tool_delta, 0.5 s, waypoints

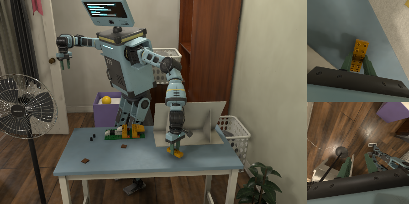R -701 515 2000, 0 100 0, 66 0 75, 41. L 120 789 1218, 0 100 0, -72 0 -69, 31. Base. Camera 828, 0 38 93, 100 0 0

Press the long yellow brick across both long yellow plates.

R500501500500500500500 L433557408501500566469 B500500500
